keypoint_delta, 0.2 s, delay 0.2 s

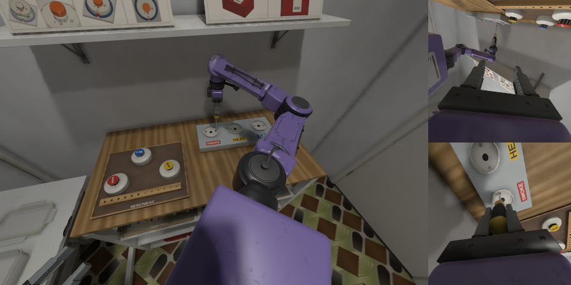R 14 442 608, 0 100 0, -2 0 -100, 30. L -344 456 10, 46 6 89, -89 1 46, 60. Base. Head -62 49. Camera 649, 0 76 66, 100 0 0

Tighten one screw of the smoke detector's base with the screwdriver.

R499501496532501472466500528 L500500500
